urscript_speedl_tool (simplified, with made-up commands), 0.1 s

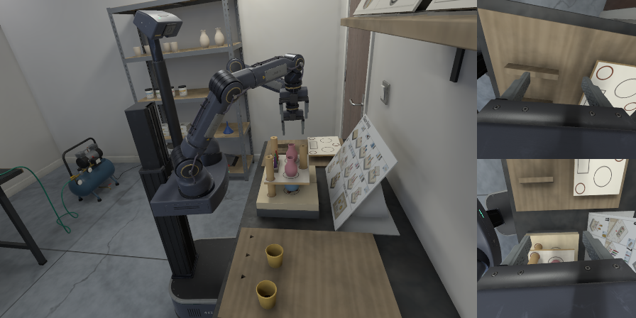R 197 373 1101, 2 100 10, 99 0 -15, 90. L 237 553 1362, -1 99 -10, 99 0 -14, 90. Base. Camera 644, -5 45 89, 99 12 0

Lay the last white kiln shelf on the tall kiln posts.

right: speedl(in_tool([0.007, 0.004, 0.003, 0.00, 0.00, 0.00]), a=5)
right: rq_move(47)
left: speedl(in_tool([0.006, 0.004, 0.003, 0.00, 0.00, 0.00]), a=5)
left: rq_move(46)
set_base([0.059, 0.190, -0.15])
